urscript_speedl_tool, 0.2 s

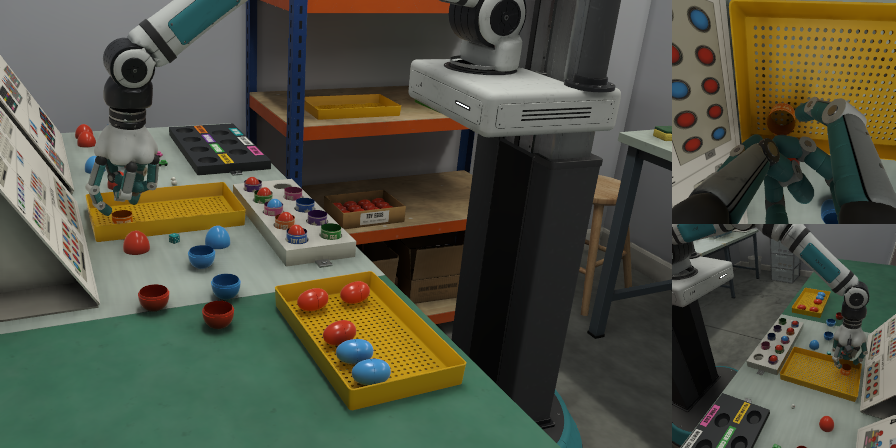R -350 473 1168, -11 99 5, 87 12 -48, 20, tips 0 29 98, 32 -10 147, 5 -12 114, -6 -11 115, -31 -10 147. Camera 527, 2 39 92, 100 -5 0

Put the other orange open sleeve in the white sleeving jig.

speedl(in_tool([0.000, 0.007, 0.068, 0.00, 0.00, 0.00]), a=5)
rq_move(219)
set_thumb([0.000, 0.000, 0.000])
set_index([0.000, 0.000, 0.000])
set_middle([0.000, 0.000, 0.000])
set_ring([0.000, 0.000, 0.000])
set_little([0.000, 0.000, 0.000])
